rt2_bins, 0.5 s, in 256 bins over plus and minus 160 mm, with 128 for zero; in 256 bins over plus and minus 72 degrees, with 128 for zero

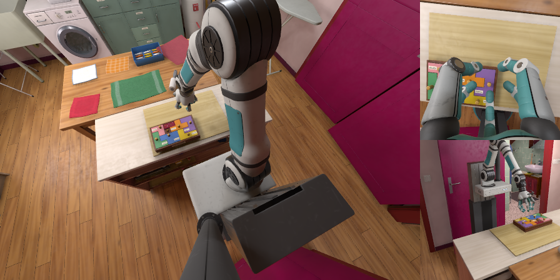R 575 77 207, 38 5 -92, -70 -64 -32, 57, tips 0 -36 147, 35 -11 147, 22 30 147, -22 29 146, -35 -11 147. Base. Camera -2 163 869, 40 -17 -90, -40 -92 0

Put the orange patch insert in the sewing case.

0 130 124 128 128 126 128 164 128 128 128 128 128 128 128 128 128 128 128 128 128 128 128 128 128 128
